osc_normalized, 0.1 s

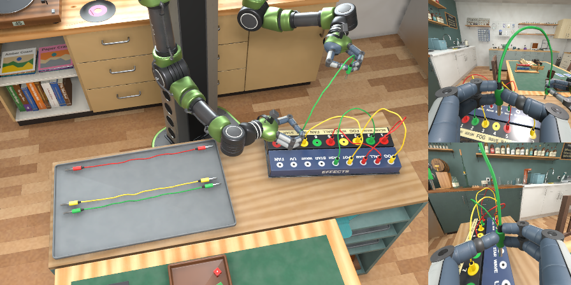R 555 -25 208, 67 73 -14, 74 -67 6, 4, tips 0 -9 125, 12 11 130, -12 12 130. L 510 206 309, 89 -44 -9, -44 -89 -6, 4, tips 0 10 126, 12 -11 130, -12 -11 130. Base. Camera 1018 -742 1269, -46 36 -81, 62 79 0

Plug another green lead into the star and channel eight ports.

[0.050, 0.057, -0.082, 0.000, 0.000, 0.000, 1.00, 0.000, 0.000, 0.000, 0.000, 0.000, 0.000, 0.000, 0.000, 0.000, 0.001, -0.002, -0.100, 0.000, 0.000, 0.000, 1.00, 0.000, 0.000, 0.000, 0.000, 0.000, 0.000, 0.000, 0.000, 0.000, 0.000, 0.000, 0.000]
